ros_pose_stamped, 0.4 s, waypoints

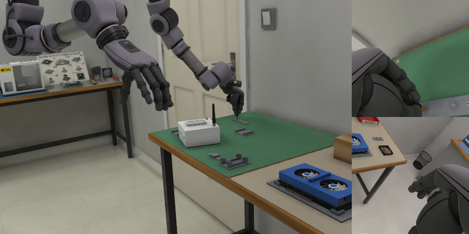R 400 -300 303, 0 0 -100, 100 0 0, 96, tips 15 -12 123, 26 105 124, 5 106 125, -16 106 122, -40 102 103. L 238 582 44, -1 0 -100, -12 -99 0, 5, tips 15 -35 124, 21 -55 125, 5 -56 125, -12 -41 58, -27 -38 54. Base. Camera 885 -922 475, -53 81 -26, 85 53 -7
right_pose: {position: {x: 0.4000, y: -0.2998, z: 0.3029}, orientation: {x: -0.707, y: -0.707, z: -0.001, w: 0.000}}
right_gripper: {position: 0.0960}
right_thumb: {thumb_x: 0.0150, thumb_y: -0.0121, thumb_z: 0.1231}
right_index: {index_x: 0.0259, index_y: 0.1054, index_z: 0.1244}
right_middle: {middle_x: 0.0050, middle_y: 0.1063, middle_z: 0.1253}
right_ring: {ring_x: -0.0161, ring_y: 0.1062, ring_z: 0.1217}
right_little: {little_x: -0.0397, little_y: 0.1020, little_z: 0.1032}
left_pose: {position: {x: 0.2376, y: 0.5818, z: 0.0439}, orientation: {x: -0.998, y: 0.059, z: 0.004, w: 0.001}}
left_gripper: {position: 0.0048}
left_thumb: {thumb_x: 0.0150, thumb_y: -0.0354, thumb_z: 0.1236}
left_index: {index_x: 0.0211, index_y: -0.0546, index_z: 0.1251}
left_middle: {middle_x: 0.0050, middle_y: -0.0560, middle_z: 0.1247}
left_ring: {ring_x: -0.0116, ring_y: -0.0410, ring_z: 0.0582}
left_little: {little_x: -0.0272, little_y: -0.0377, little_z: 0.0537}
base: {forward: 0.0000, left: 0.0000, turn_left: 0.000}

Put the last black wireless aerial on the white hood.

right_pose: {position: {x: 0.4001, y: -0.2999, z: 0.3029}, orientation: {x: -0.707, y: -0.707, z: 0.000, w: 0.000}}
right_thumb: {thumb_x: 0.0150, thumb_y: -0.0120, thumb_z: 0.1231}
left_pose: {position: {x: 0.2304, y: 0.5243, z: 0.0841}, orientation: {x: -0.995, y: -0.103, z: 0.003, w: 0.001}}
left_gripper: {position: 0.0000}
left_thumb: {thumb_x: 0.0170, thumb_y: -0.0474, thumb_z: 0.1196}
left_index: {index_x: 0.0211, index_y: -0.0486, index_z: 0.1231}
left_middle: {middle_x: 0.0050, middle_y: -0.0490, middle_z: 0.1217}
left_ring: {ring_x: -0.0116, ring_y: -0.0422, ring_z: 0.0558}
left_little: {little_x: -0.0272, little_y: -0.0389, little_z: 0.0513}
